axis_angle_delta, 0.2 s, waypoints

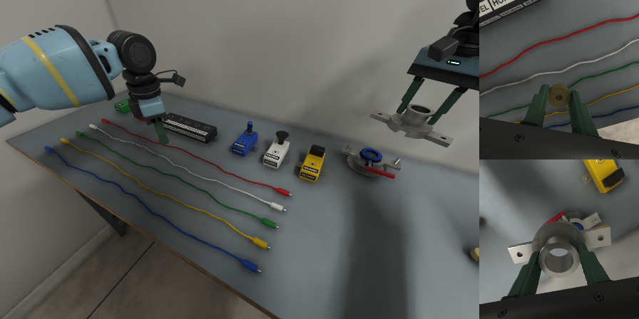R 612 -367 214, 0 0 -100, 74 67 0, 50. L 630 242 113, 1 -1 -100, -86 -51 0, 29. Base. Camera 220 4 421, 73 4 -69, 6 -100 0

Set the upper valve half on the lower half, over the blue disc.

right position: 2.3 0.0 -4.4; rotation: 0.00 0.00 1.00 10.2; gripper: 4.0
left position: -0.1 0.0 0.1; rotation: -0.02 0.53 -0.85 0.4; gripper: 1.8
base: 0.0 -0.1 0.0
